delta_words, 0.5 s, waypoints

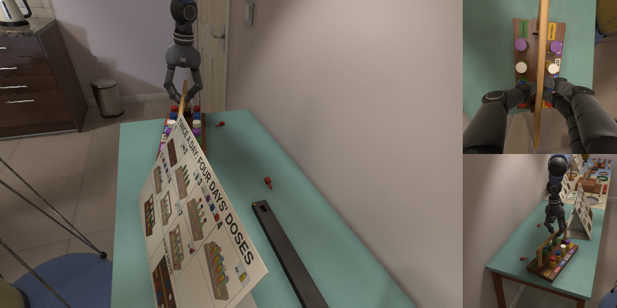R -152 349 754, -9 100 0, -99 -9 -10, 6, tips 0 -16 176, 15 13 178, -15 13 178. Camera 543, 4 62 78, 100 -6 0

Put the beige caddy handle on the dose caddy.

R down 19 tipaway 0 close 6t500518492i500485494m500485494
